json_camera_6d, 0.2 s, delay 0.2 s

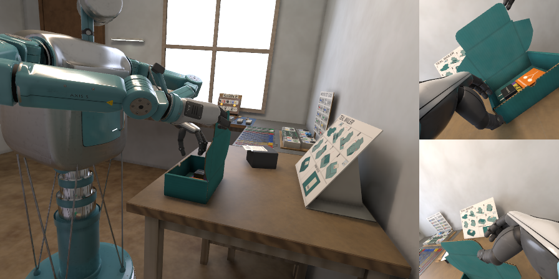R 6 -50 637, 23 17 96, 96 14 -25, 31, tips 15 24 124, 21 70 126, 4 70 125. L -68 48 916, 6 100 1, -95 5 30, 52, tips 15 -14 124, 21 -80 125, 4 -81 125. Base. Camera 1152, 8 -97 -23
{"right": {"position": [0.006, -0.050, 0.637], "rotation": [0.180, -0.975, 0.133, 0.957, 0.142, -0.254], "gripper": 0.031, "thumb": [0.015, 0.024, 0.124], "index": [0.021, 0.070, 0.126], "middle": [0.004, 0.070, 0.125]}, "left": {"position": [-0.068, 0.048, 0.916], "rotation": [-0.296, 0.031, -0.955, -0.953, 0.055, 0.297], "gripper": 0.052, "thumb": [0.015, -0.014, 0.124], "index": [0.021, -0.080, 0.125], "middle": [0.004, -0.081, 0.125]}, "base": [0.000, 0.000, 0.000]}

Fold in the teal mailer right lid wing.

{"right": {"position": [0.017, -0.050, 0.674], "rotation": [0.179, -0.975, 0.135, 0.957, 0.140, -0.255], "gripper": 0.031, "thumb": [0.015, 0.024, 0.124], "index": [0.021, 0.070, 0.126], "middle": [0.004, 0.070, 0.126]}, "left": {"position": [-0.069, 0.061, 0.920], "rotation": [-0.295, 0.030, -0.955, -0.953, 0.055, 0.297], "gripper": 0.052, "thumb": [0.015, -0.014, 0.124], "index": [0.021, -0.081, 0.125], "middle": [0.004, -0.081, 0.125]}, "base": [0.000, 0.000, 0.000]}
